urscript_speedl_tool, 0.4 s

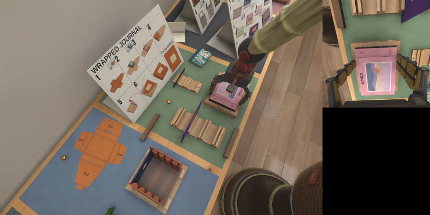R 268 704 408, 0 100 -1, -86 0 51, 117. Base. Camera 747, -2 89 45, 100 3 0

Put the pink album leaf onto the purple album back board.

speedl(in_tool([0.000, 0.000, 0.012, 0.00, 0.00, 0.00]), a=5)
rq_move(43)
set_base([0.000, 0.000, 0.000])
